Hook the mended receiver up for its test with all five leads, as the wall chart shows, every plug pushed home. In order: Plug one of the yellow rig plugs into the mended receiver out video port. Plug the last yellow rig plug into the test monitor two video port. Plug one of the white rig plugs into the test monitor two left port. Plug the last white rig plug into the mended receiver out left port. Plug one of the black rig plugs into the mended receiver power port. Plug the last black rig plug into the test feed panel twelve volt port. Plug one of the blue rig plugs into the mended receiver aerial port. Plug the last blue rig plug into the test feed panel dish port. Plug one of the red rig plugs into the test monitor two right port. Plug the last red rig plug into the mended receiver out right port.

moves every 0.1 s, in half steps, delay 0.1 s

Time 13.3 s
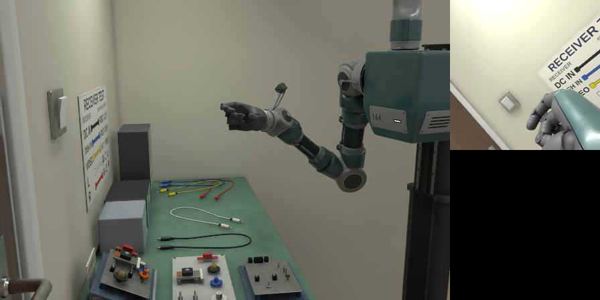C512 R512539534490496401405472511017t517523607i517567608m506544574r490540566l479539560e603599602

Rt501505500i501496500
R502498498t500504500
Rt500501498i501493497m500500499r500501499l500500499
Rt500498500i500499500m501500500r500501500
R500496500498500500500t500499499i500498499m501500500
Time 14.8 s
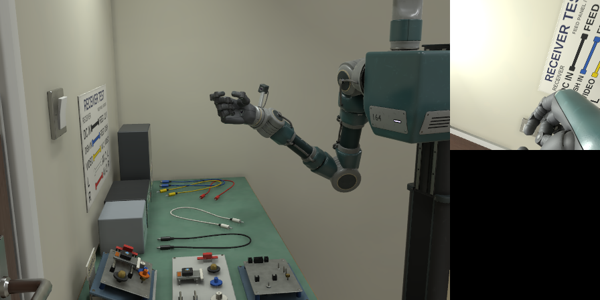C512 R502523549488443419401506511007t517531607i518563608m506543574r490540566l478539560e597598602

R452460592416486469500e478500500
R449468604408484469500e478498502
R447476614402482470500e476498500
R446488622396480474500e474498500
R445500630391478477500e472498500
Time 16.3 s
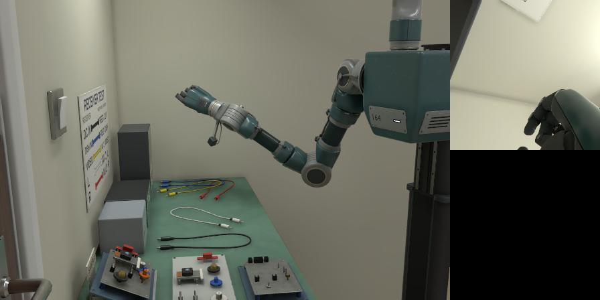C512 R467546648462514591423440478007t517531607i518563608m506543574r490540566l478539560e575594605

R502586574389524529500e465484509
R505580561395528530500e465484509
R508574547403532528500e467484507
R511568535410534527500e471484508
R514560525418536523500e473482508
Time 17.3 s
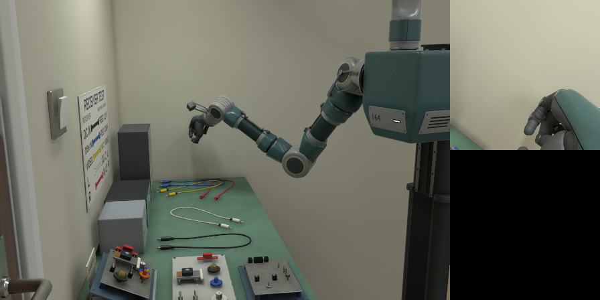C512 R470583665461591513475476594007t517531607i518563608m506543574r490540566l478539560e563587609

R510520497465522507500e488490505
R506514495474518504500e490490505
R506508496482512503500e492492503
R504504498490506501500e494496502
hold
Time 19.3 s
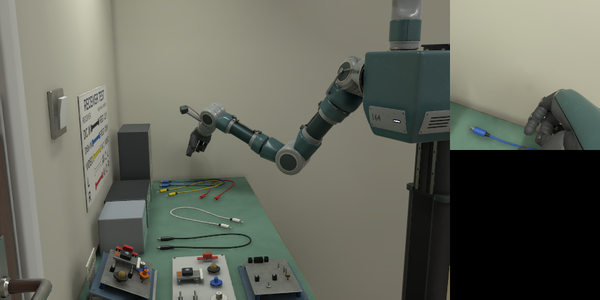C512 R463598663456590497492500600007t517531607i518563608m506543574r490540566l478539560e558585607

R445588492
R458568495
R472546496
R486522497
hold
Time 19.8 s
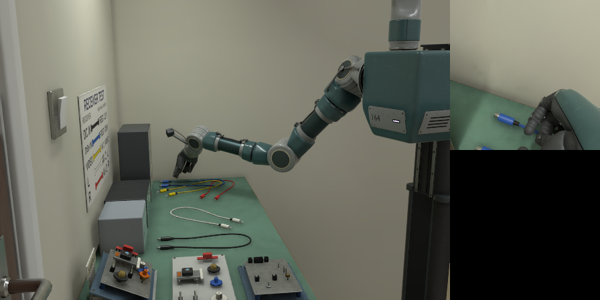C512 R451617662456590496493500600007t517531607i518563608m506543574r490540566l478539560e551582603

hold
R504498500
hold
R496502496t500497500i500503500
R487506491
R475514484500498500500
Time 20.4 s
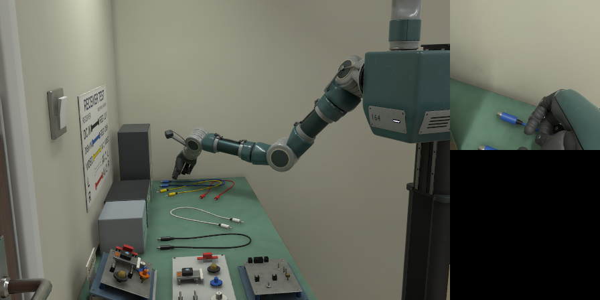C512 R450618661456590497493500600010t517529607i518565608m506543574r490540566l478539560e550581603

R469520481
R471524482500498500500
R479524484500498502500
R487524489
R495520494
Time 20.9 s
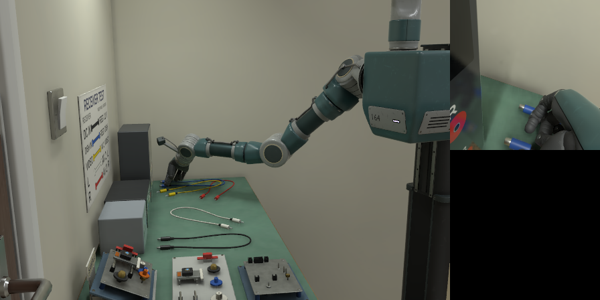C512 R443624657456590495491501600011t517529607i518566608m506543574r490540566l478539560e544577601

R498510498500500500500
R502504498
hold
hold
R504500498t500505500i500495500
hold
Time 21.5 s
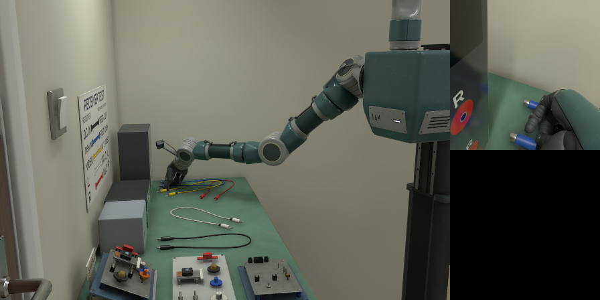C512 R442625657456590495491501600011t518529606i518566608m506543574r490540566l478539560e544576602

Ri500495500
Ri501494500
hold
Rt500501500i501494500
Rt500498500i500499499
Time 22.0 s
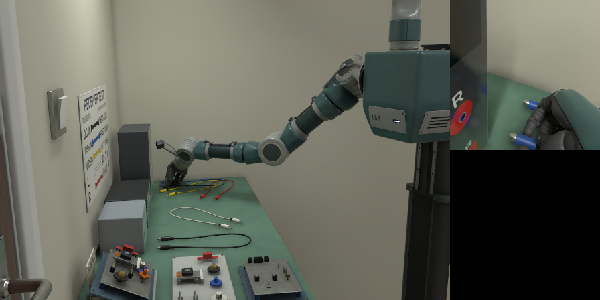C512 R442625657456590496491500600003t518533606i519558608m506543574r490540566l478539560e544576602

Rt500502498i500496497m500500499r500500499l500500499
Rt500506496i501494495m500500497r500500497l501500497
Rt501508496i502492496
Rt500506498i501494498m500500497r500500497
Rt500503499i500496499m500500497r500500497l501500497
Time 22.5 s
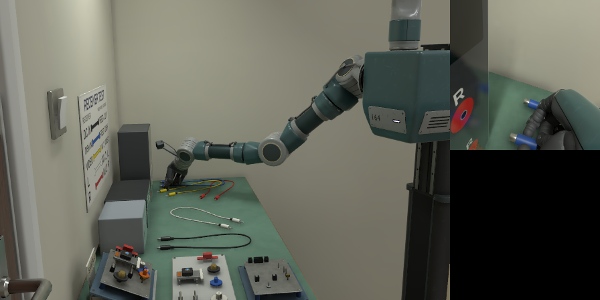C512 R442626657456590495491501600001t518534605i519557607m506543572r490540563l479539557e544577601

Rt500502499i500497499m500500497
Rt500503499i500496499m500500497r500500497
Rt500504498i501495498m500500497r500500497l500500498
Rt500503498i500496498m500500497l500500498
Rt500504498i501495498m500500497r500501498l500500498
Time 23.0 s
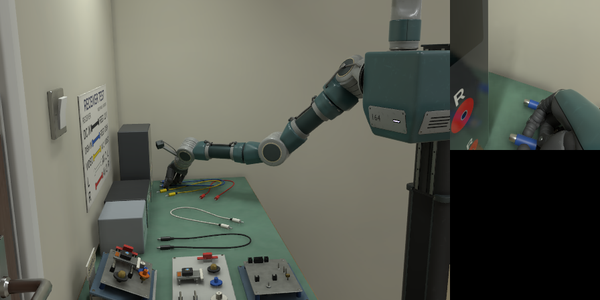C512 R442626657456590495491501600001t518534606i519557608m506544567r490540559l479539554e544577601

Rt500505497i501494497m500500497l500501498
Rt500506497m500501498r500501499
Rt501507497i502493497m500501498r499501499
Rt501508496i502492496m500501499l500501499
R504496498r499501499
R506484498t500508497r500501499l500501499
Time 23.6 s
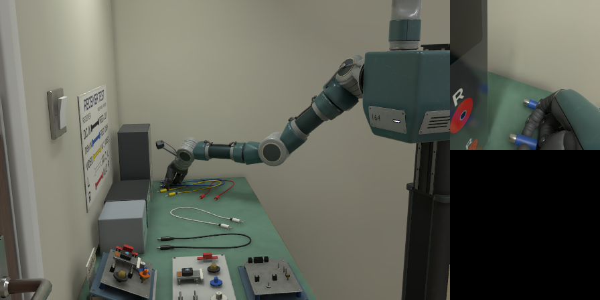C512 R442626657456590495491501600001t518535606i520556608m506545563r490541557l478541551e544577601

R510472497500498500500t500505498i499495498
R524462496500492500500t500504499r500501499
R543462491500488500500r500501500
R565472489500484500500i501495498l500500501e569546516
R577482486500480500500t501505497i501494497
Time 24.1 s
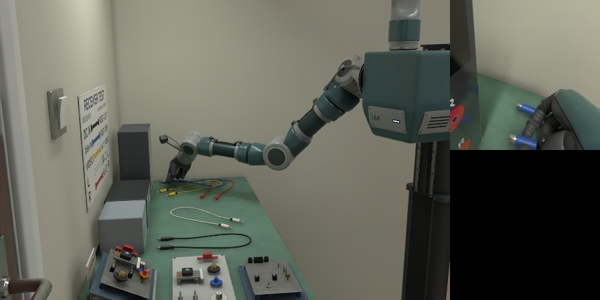C512 R448619656457590493485501599001t517534606i518557608m506545563r490543556l478542551e553584602

R581496487500478500500t501506497
R575508488500478500500t502507496i502493496
R559520491498484500500t502508496i502492495l501500499
R541528493498488500500t501507497i501493496
R522528496t500504499i500496498
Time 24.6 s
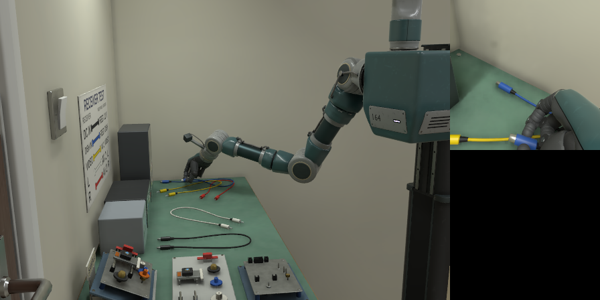C512 R466621653458590486470501595001t518535606i519556608m506545563r490543556l478542551e571592605

R512524497
Rl500500501
R504504498
hold
hold
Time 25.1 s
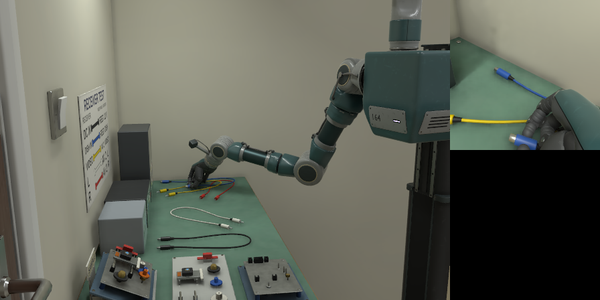C512 R468625653458590485468501595002t518534606i519557608m506545563r490543556l478542551e573593604

Rt500502499i500498499
Rt501500500i500499500
Rt500499500i500501500
Rt500498500i500502500
Rt500497500i500502499
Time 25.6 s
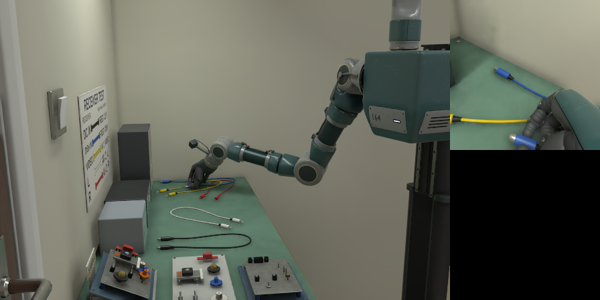C512 R468625653458590485468501595004t518533607i518558609m506545563r490543556l478542551e573593604

Rt500497500i500503499
Rt499495500i499507500m500499504r500499502l500499501
Rt499497500i499506500m500498507r500497504l501498505
Rm500498508r500498506l500499504
Rm500500506r500499504l500499503
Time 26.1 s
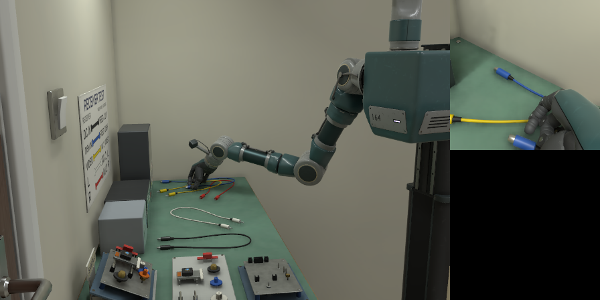C512 R468625653458590485468501595011t517528607i517565608m506543569r490540560l478540555e573593604

Rm500501504l500500502
Rm500501503r500500502
R502492498r500500502l501500502
R502480498r500500502
R498468500r500500502l500500502
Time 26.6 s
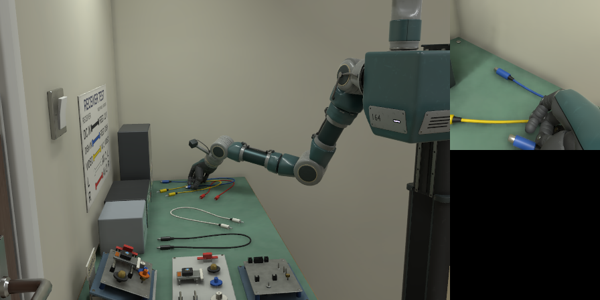C512 R468624653458590485468501595012t517528607i517566608m506543574r490540564l479540558e573593604

R492462499r500500502
R482462495500494500500
R471462488500484500500l501499501
R455462480500476500500
R442464475500468502500
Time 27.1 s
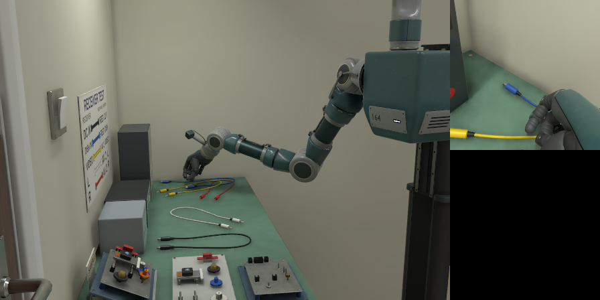C512 R463615651460590483462501592012t517528607i517566608m506544574r490540566l479539559e569591606

R434474473500466502500
R436498473500466500500
R450520478500474500500
R471530486500486502500
R491526493500494502500
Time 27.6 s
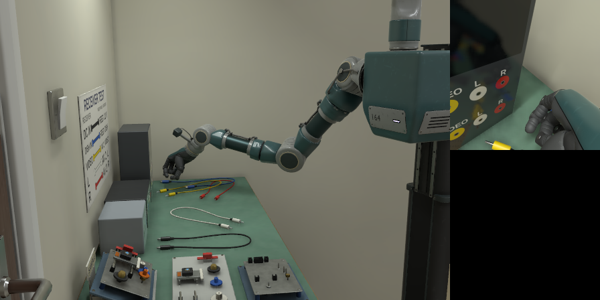C512 R447615645465590473439500579012t517528607i517566608m506544574r490540566l479539560e558583610

hold
hold
hold
R500512496
R496524494
R495532492
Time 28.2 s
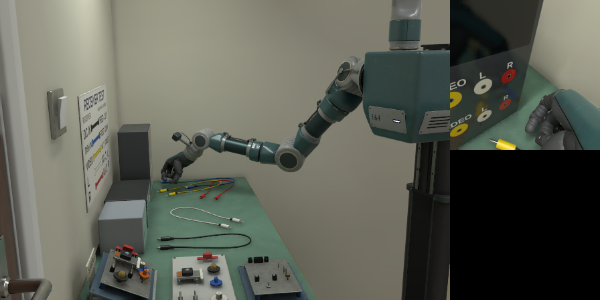C512 R447619645465590472438500579012t517528607i517566608m506544574r490540566l479539560e558583610

R496530494
R500524496
R502516498
R502506498
R502502498
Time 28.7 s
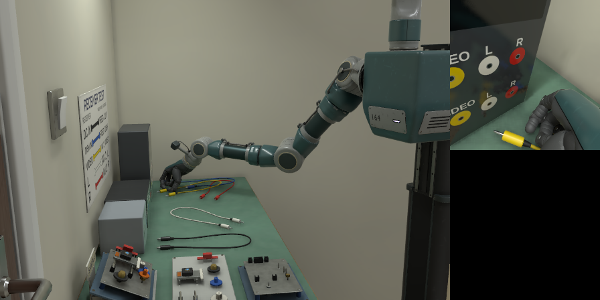C512 R446625644465589472438500579012t517528607i517566608m506544574r490540566l479539560e557583608

hold
Rt500501500
hold
hold
R502502498
R502504498
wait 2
R502500498t500505500i500495500
R504498498
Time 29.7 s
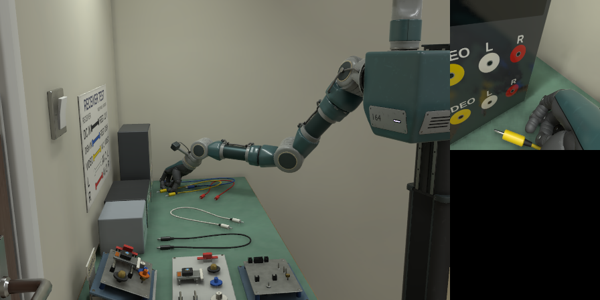C512 R446625644465589472438500579011t517528606i517566608m506544574r490540566l479539560e556583608

hold
R504498498i501495500
Ri501495500
Rt500501500i501495500
Rt500502500i500495500
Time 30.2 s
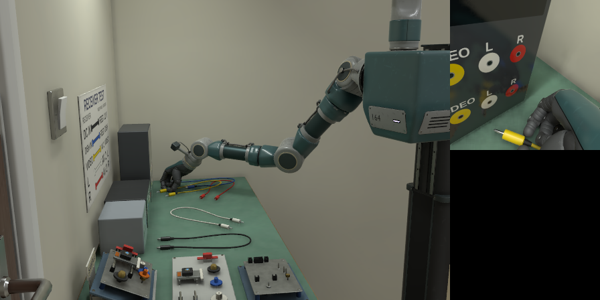C512 R446625644465590472438500579003t517533606i518559608m506544574r490540566l479539560e557583608

Rt500503500i500495500
Rt500504500i500495500
Rt501504498i501495497
R502498498t502513491i503487490m500500497r500500497l500500498
Rt503519486i505482485
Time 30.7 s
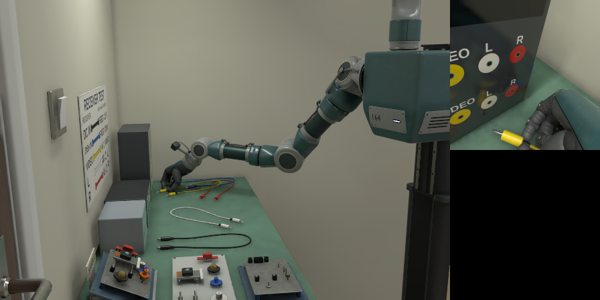C512 R446625644465590472438500579000t518535607i519554609m506544574r490540566l479539560e557583608

Rt501515491i503486490m500500497r500500497l501500497
R502492498t501511495i502490495m500500497r500500497l501501497
R504478498m500500497r500500497
R506462500m500500497r500500497l500500498
R508444501500504500500t501512494i502489494m500500497r500500497l500500498
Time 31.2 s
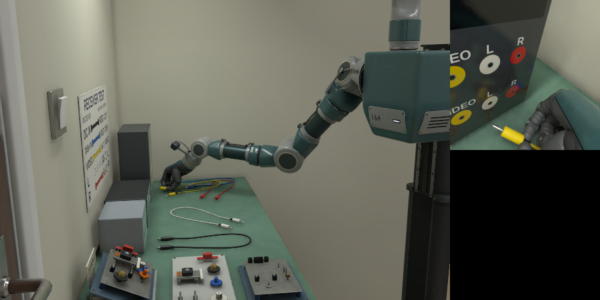C512 R446623644465590472438500579000t518537605i519552607m507544569r490540561l479540555e557583609

R510442501500506500500e503494512
R508460499m500500497r500501497l500501498
hold
R502498498
Ri502488493m500501498r499501499l500501498
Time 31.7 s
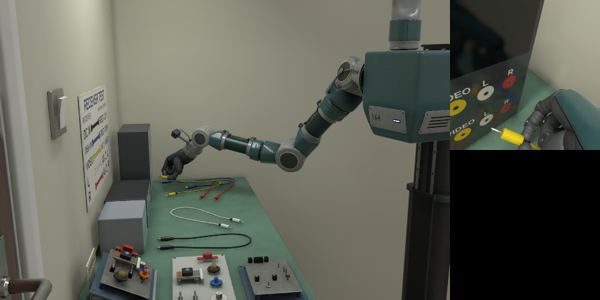C512 R447614644464590473441500580000t517537606i520552607m507544565r490541557l479540553e558583610

R502496498
R510470499500506500500
R518432497500512500500t502513493r500501499l500501499
R532410480500520500500
R544414457500524500500t503515492i503486491r500501499
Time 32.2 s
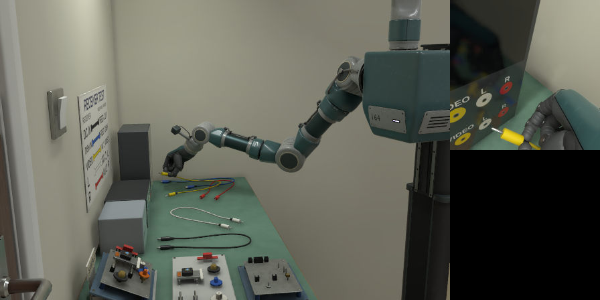C512 R449606644463590475445500583000t517537606i519552608m507545563r490542556l478542551e559584610

R552438432500524500500t503517490i504484489
R551462414500522500500t503520488i504482487
R548486400500522500500t504522485i505480484
R543500393500522500500t505524483i506478482
R533514390500520500500t506525482i506477480e515528435
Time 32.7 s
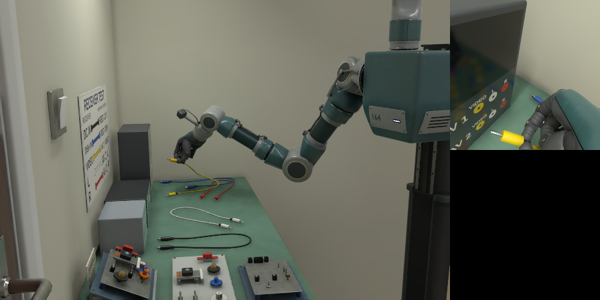C512 R460595625459589483463500593000t516538605i519552608m507545563r490543556l478542550e564592597

R523522391500520500500e511522433
R513532393500520500500t506524484i506477481e506518430
R507536392500520500500t506520488i505480485m500501499r500501499e499510436
R496542399500518498500t506516491i504484488m500501498l500501499e493502459
R487542411500516500500t505512494i503487491e484496473
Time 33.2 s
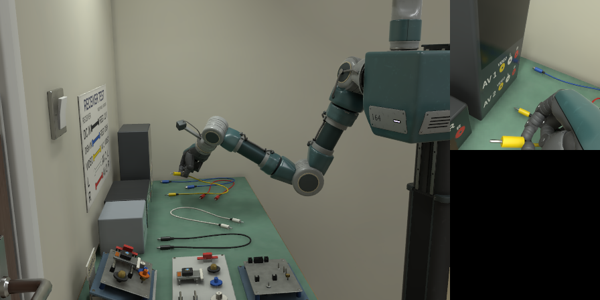C512 R464602599456590491480500598000t514539604i519552608m507545562r490543555l478542550e566596581

R478542430500514500500t505511495i503488492e475490488
R472536448498510500500m500500501l500499501e471488488
R470528470t505512494i503487491
R473522482500502500500t505514492i503485489r500500501l501499501
R483512491t505512494i503487491
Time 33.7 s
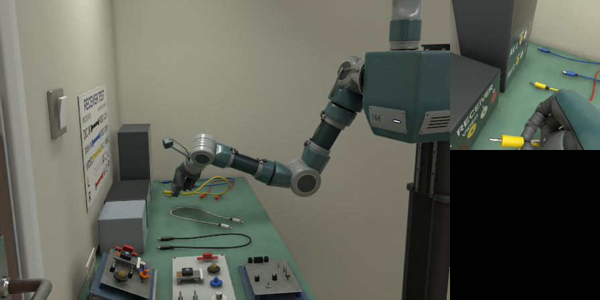C512 R457612585456590494489501599000t515538605i519552608m507546562r490543555l477542550e560594578

hold
hold
hold
hold
R508500501500510494500
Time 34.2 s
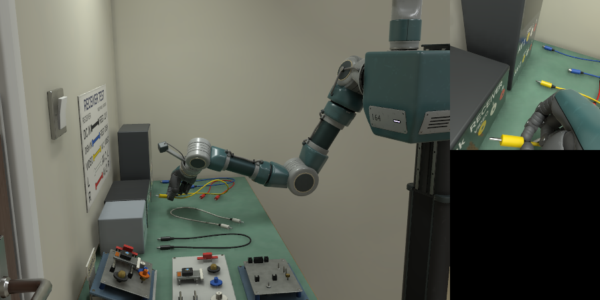C512 R455613584456590494489501599000t515538605i519552608m507546562r490543556l478542551e559594577

R516502501503520488500e476486494
R522504500505528482500e466480499
R524506504506530480500e464478495
R522506504502532480500e463478481
R522506502502530480500t504512494
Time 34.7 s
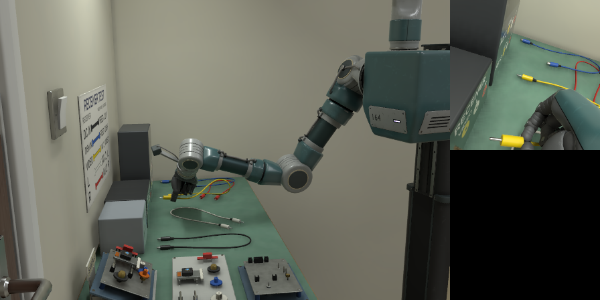C512 R460615586469595505511498599000t515538605i519552608m507546562r490543556l478542551e552590575

R520506500501526482500
R516504501501520486500
hold
hold
hold
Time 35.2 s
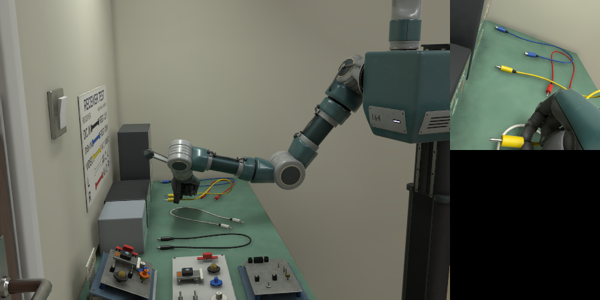C512 R463616586480598509524496597000t515538605i519552608m507546562r490543556l478542551e548587572

R494498498500500500500
R482498497500502498500
R472498496
R468498495500502498500
R472498496
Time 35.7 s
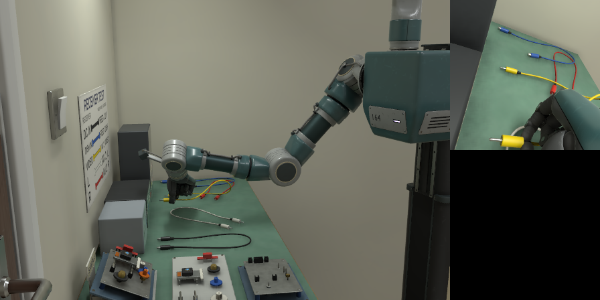C512 R458616586481598509525496597000t515538605i519552608m507546562r490543556l478542551e543582570

R478498496500502498500
R484498497
R488496497
hold
R500498500
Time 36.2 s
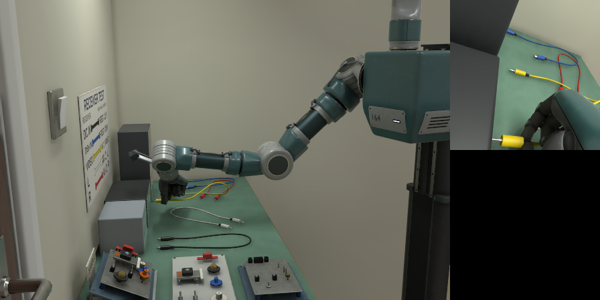C512 R453616585483598509526496596000t515538605i519552608m507546562r490543556l478542551e538578568

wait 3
R502498498
R500498498502498502500
R498498498
R498498498
R494498498
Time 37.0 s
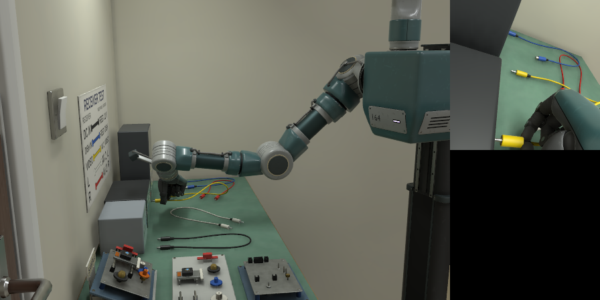C512 R453616585482598510525495597000t515538605i519552608m507546562r490543556l478542551e538578568

R492498497
R492498497
R492496497
R488496497
R484496497t505515492i503485489
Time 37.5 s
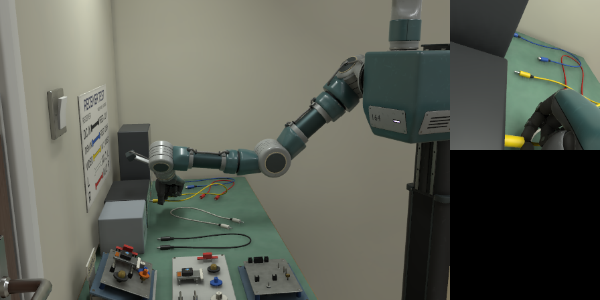C512 R451616585482598510525495597000t514538605i519552608m507546562r490543556l478542551e536575567

R482498497t506517490i504483487
R482496497t507519488i505481484
R480496494t507521486i505479482
R478494494t508523485i506477480
Rt508523485i506476479
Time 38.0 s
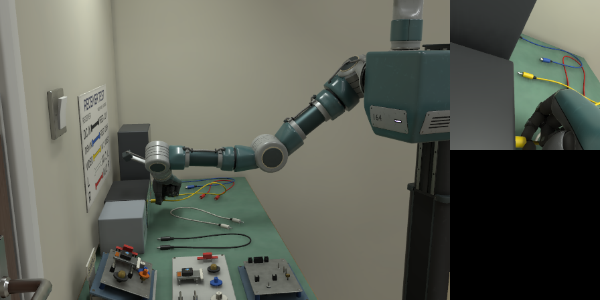C512 R449616585482598510526495596000t513540604i519552608m507546562r490543556l478542551e533572567

R486494497
Rt509522485
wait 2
R484494497
R480494496
R476494496
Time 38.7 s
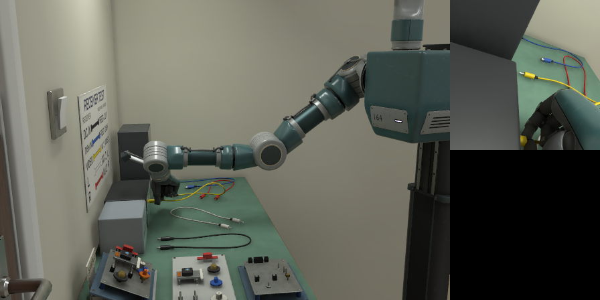C512 R448616584482598510526495596000t512542603i519553609m507546562r490543556l478542551e532571566

R474494496
hold
hold
hold
R490496497t509519488i506477481m500499501r500499501l500500501
R502496498t507508495i503488490m500498504r500499502l500500503
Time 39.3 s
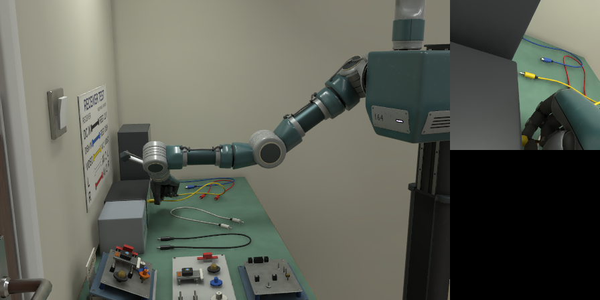C512 R447616584482598510527495596000t512542603i519554609m507546562r490543556l478542551e531570566

R504498498t505494502i500503497m500498508r500499505l501498506
R502496498t504489504i499509499m500499510r500498506l501498507
R502488498t505489505i499509500r500499504
R504480498t506490504i499508501m500500505l500499503
R512472501t503497500i500502500r500500502
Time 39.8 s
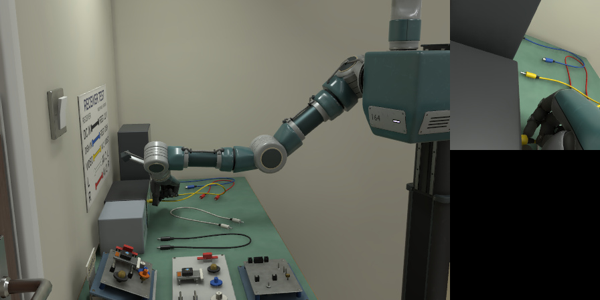C512 R447616584481598510525495597006t517531607i518562608m507543573r490541562l479540558e534573567

R516464503t500501499
R516462521500496504500r500500502l500500501
R515462543499490510500t499502499i500499500r500500502
R516460570501482516500
R521456586500478520500r500499501
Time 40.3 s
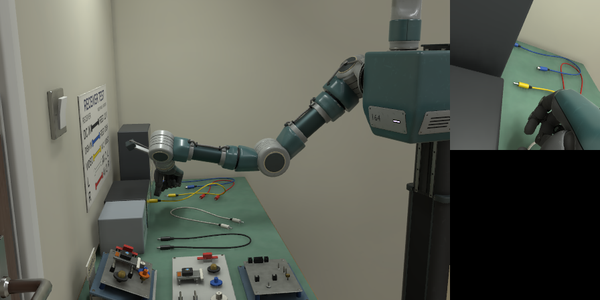C512 R450607590477597509521496598007t518531607i518563608m507543574r490541565l478539560e540580574

R528464607500474524500r500499501e565546596
R529478619498470526500e576542604
R529510619498470526500e586538599
R526538606496472524500
R520558580497480518500
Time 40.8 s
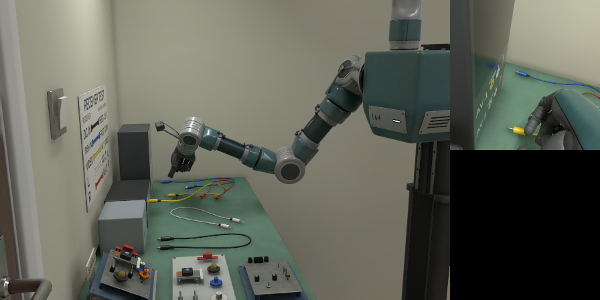C512 R456603617456590500498499600006t518532606i518563608m507543574r490540566l478539560e559590597

R514562555497486514500
R508558531499492508500
R507546515
R504524502500500502500
hold
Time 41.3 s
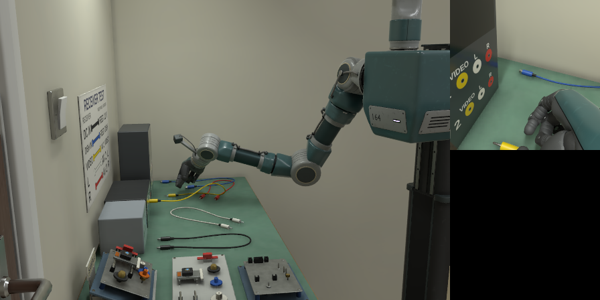C512 R458616628449586494489500599006t518532606i518563608m507543574r490540566l478539560e568593601

hold
hold
R498512500t500497500i500503500
R494524500
R492532497t500497500
R496528498498498502500
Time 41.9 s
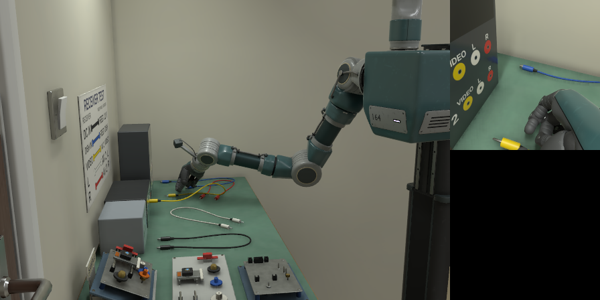C512 R457621628449586494489501599010t518530606i518565608m507543574r490540566l478539560e568593600

R498524498
R502516500500500500500
R502508500
hold
R502498498
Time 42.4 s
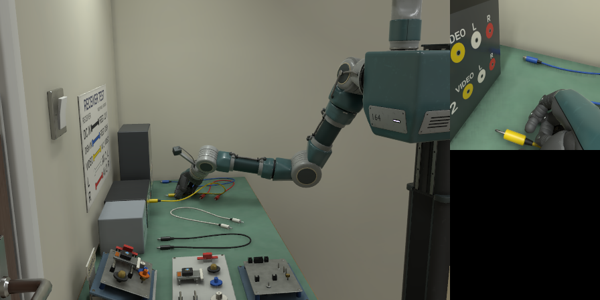C512 R456625628449586493489501599011t518529606i518566608m507543574r490540566l478539560e568593599

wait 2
R502500498
R502502498
hold
R502502500
Ri499500500
